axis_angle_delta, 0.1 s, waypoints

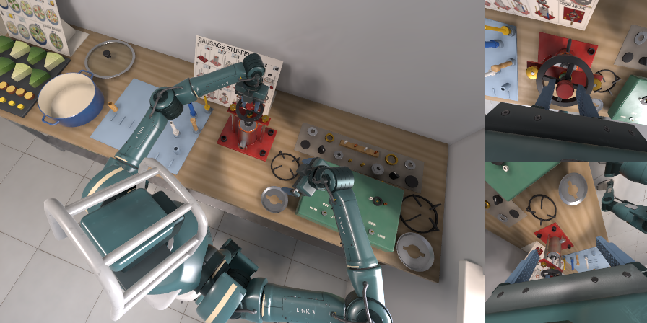R 441 -185 326, 10 41 -91, -100 2 -10, 110. L 595 115 281, -1 -1 -100, 25 -97 0, 41. Base. Camera 137 -178 1081, 29 20 -93, 61 -80 2

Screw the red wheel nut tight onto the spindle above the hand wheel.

right position: 0.1 0.1 -0.1
left position: 0.0 0.0 0.0; rotation: 0.00 0.00 1.00 30.2
base: 0.0 0.0 0.0
